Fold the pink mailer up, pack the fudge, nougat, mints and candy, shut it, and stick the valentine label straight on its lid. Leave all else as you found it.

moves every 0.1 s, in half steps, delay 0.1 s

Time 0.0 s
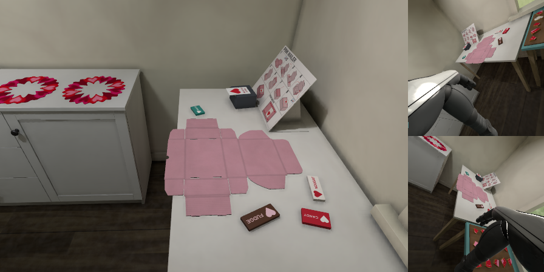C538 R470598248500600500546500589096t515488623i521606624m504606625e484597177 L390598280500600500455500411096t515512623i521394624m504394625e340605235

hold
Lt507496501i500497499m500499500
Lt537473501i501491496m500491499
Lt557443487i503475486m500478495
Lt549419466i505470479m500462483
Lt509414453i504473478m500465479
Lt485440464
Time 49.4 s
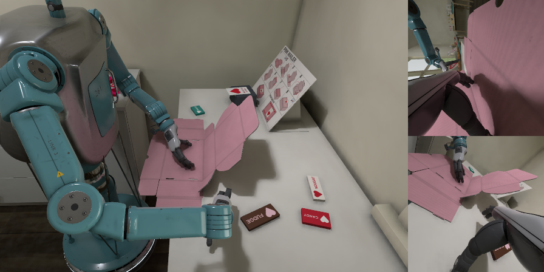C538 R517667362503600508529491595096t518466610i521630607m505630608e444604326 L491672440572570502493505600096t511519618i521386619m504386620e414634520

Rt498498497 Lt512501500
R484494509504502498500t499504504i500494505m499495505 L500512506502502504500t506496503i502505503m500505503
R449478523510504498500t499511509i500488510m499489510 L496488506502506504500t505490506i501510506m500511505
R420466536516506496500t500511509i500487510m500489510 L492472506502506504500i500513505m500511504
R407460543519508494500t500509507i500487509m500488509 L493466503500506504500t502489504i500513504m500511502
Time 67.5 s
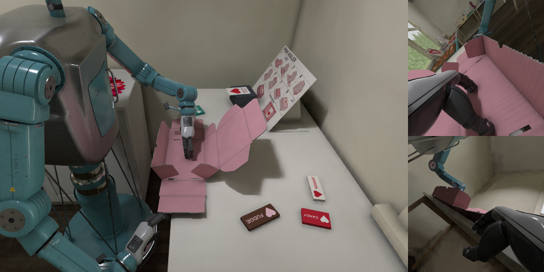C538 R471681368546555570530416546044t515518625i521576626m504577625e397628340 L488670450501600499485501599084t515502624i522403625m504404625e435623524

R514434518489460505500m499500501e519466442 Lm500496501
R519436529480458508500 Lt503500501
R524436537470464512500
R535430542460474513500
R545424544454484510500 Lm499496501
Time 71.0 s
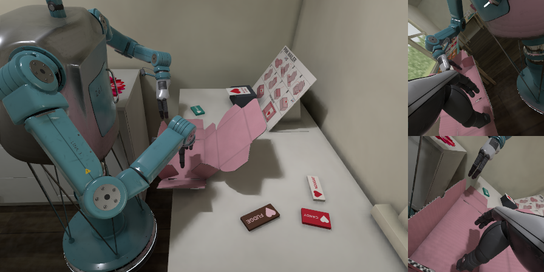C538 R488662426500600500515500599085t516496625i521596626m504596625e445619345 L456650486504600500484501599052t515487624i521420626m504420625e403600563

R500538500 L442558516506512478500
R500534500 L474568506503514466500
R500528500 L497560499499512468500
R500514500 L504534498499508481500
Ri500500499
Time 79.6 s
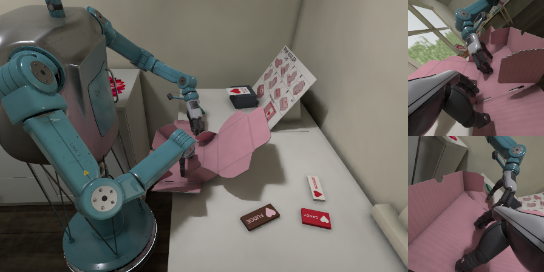C538 R488670426501600502515498599084t517494624i521592626m504595625e443621345 L495664472509598480461521590052t515487624i521419625m504419625e428612547

L487512577506494504500
L493510557509498505500
hold
L502502504
hold
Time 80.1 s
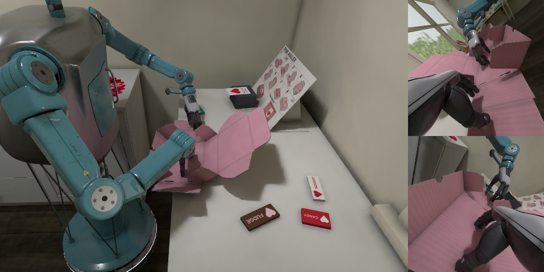C538 R488670426501600502515498599084t517494624i521592626m504595625e443621345 L493666483507599484459517589052t515487624i521419625m504419625e424609552

hold
L497490519492492516500t500505500i500495500m500495500
L491478536483486533500t500511500i500489500m500490500
L489470546478484540500t500516500i500485500m500485500
L489470541478484540500t500518500i500484500m500483500
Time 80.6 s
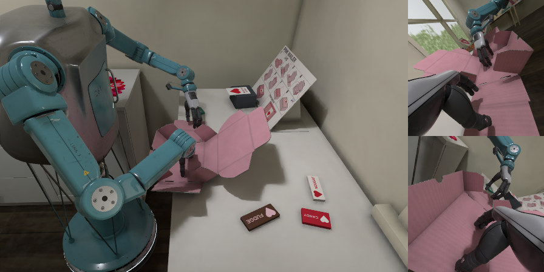C538 R488670426501600502515498599084t517494624i521592626m504595625e443621345 L491662488494597477451517585067t515494624i521411626m504412625e423608553

L491472530475484539500t500517498i500485498m500483499
L494476516473482535500t500516494i500484494m500483496
L498478496469480530500t500515492i500484491m500483492
L501482482465478525500t501517490i500483489m500486491
L502484473464478524500t499518487i500483487m500487490
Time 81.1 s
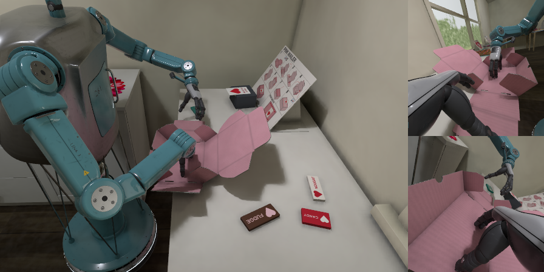C538 R488670426501600502515498599084t517494624i521592626m504595625e443621345 L488654490471581448431520569096t515523617i521383617m504382618e421607555

L500486470464476522500t500512490m500488491
L499488468464476522500e481520491
L498492468464476522500
L500494470465476521500
L499496466463478520500
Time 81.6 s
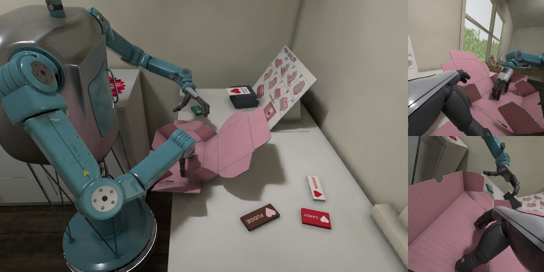C538 R488670426501600502515498599084t517494624i521592626m504595625e443621345 L488650481472554420414523545096t515535607i521371607m504370609e416613551

L501500456461480521500
L505508444460484519500
L511520433467494514500
L515528431473502509500
L508528451483504507500
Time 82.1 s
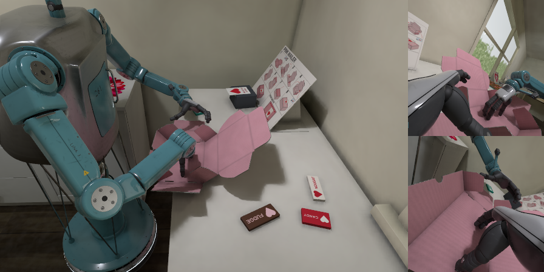C538 R488670426501600502515498599084t517494624i521592626m504595625e443621345 L489652466475523406407522530096t515535607i521371607m504370609e415625537

L496526476493502505500
L478520494
L465514499500498500500
L456512499e459498515
L451514497500496504500e455498517
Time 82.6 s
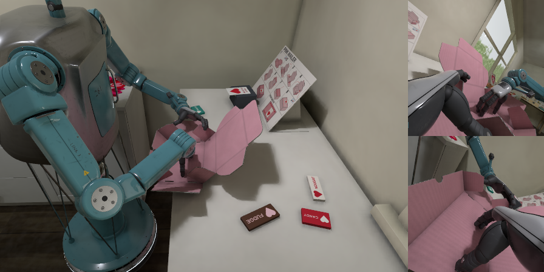C538 R488670426501600501515498599084t517494624i521592626m504595625e443621345 L484655462475519405407522529096t515535607i521371607m506369608e413628534

L452514494499492507500
L455512491499486507500m496502501
R499520498 L458510487496484506500
L462506488496484506500m495502500
L476504490497488503500
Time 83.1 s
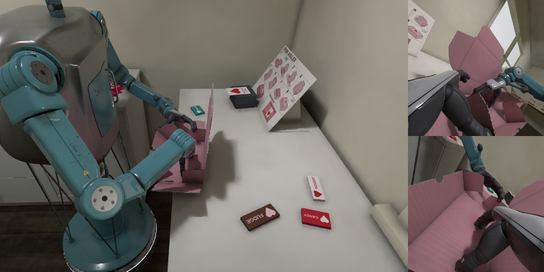C538 R488670426501600502515498599084t517494624i521592626m504595625e443621345 L472657459485517403403519518096t515535607i521371607m504370609e396628535

L492502497m498501500
hold
hold
L509502501i500500501m500500501
L516500502500500500500t500494506i500506506m501505506
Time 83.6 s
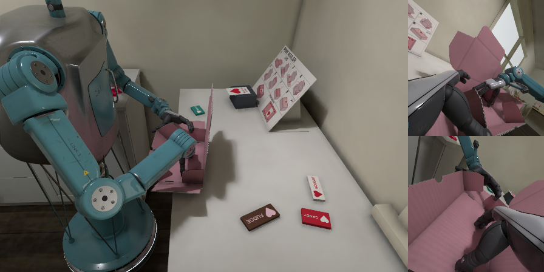C538 R488670426501600502515498599084t517494624i521592626m504595625e443621345 L471657459487516402403519516096t515536607i521371608m503371609e394629535

L520500502t500489509i500512509m501511509
L523502503499502498500t500491508i500514510m500512509
L523502503t500497502i500503502m500501500
L523502503499500498500t499501498i500498498
L521504504t499498501i500501500m498499499
